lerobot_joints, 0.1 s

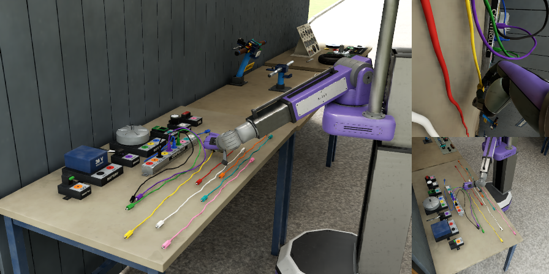R joints -41 69 141 -66 -81 47, 597 218 24, -1 -81 -58, 100 -7 7, 0, tips 17 35 104, 18 62 105, 7 33 73, -8 29 67, -17 31 59. Torso joints 693. Base. Camera 110 1986 805, 27 -89 -37, -96 -29 1
{"j1.pos": -40.8, "j2.pos": 68.6, "j3.pos": 141.2, "j4.pos": -66.4, "j5.pos": -81.4, "j6.pos": 46.6, "grip.pos": 0, "thumb_x.pos": 17.1, "thumb_y.pos": 34.9, "thumb_z.pos": 103.7, "index_x.pos": 18.4, "index_y.pos": 61.6, "index_z.pos": 104.5, "middle_x.pos": 6.7, "middle_y.pos": 32.8, "middle_z.pos": 73.5, "ring_x.pos": -7.9, "ring_y.pos": 29.3, "ring_z.pos": 67.1, "little_x.pos": -17.0, "little_y.pos": 30.7, "little_z.pos": 59.3, "t1.pos": 693.2, "forward.pos": 0.0, "left.pos": 0.0, "turn_left.pos": 0.0}

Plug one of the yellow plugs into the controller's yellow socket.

{"j1.pos": -40.9, "j2.pos": 68.7, "j3.pos": 140.4, "j4.pos": -66.4, "j5.pos": -81.5, "j6.pos": 46.4, "grip.pos": 0, "thumb_x.pos": 17.1, "thumb_y.pos": 40.9, "thumb_z.pos": 99.7, "index_x.pos": 19.3, "index_y.pos": 54.6, "index_z.pos": 100.5, "middle_x.pos": 6.7, "middle_y.pos": 32.6, "middle_z.pos": 75.0, "ring_x.pos": -8.1, "ring_y.pos": 29.5, "ring_z.pos": 66.1, "little_x.pos": -16.2, "little_y.pos": 30.9, "little_z.pos": 61.9, "t1.pos": 693.2, "forward.pos": -0.1, "left.pos": 0.0, "turn_left.pos": 0.0}
